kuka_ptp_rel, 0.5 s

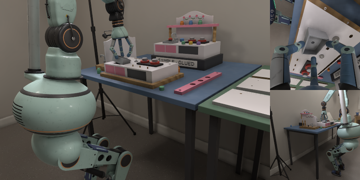R joints -5 -7 137 -10 39 18, 281 1 876, 2 -9 -100, 100 -9 3, 61, tips 0 -40 147, 36 22 147, -31 12 145. Torso joints 156. Base. Camera -453 -860 1060, 65 69 -32, 71 -70 -7

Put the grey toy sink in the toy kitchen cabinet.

PTP_REL {A1 4.49, A2 1.16, A3 -1.18, A4 9.05, A5 1.04, A6 -9.95}
GRIP(61.8)
SET_thumb({thumb_x 0.0, thumb_y -3.8, thumb_z 0.3})
SET_index({index_x -0.7, index_y -1.2, index_z 0.2})
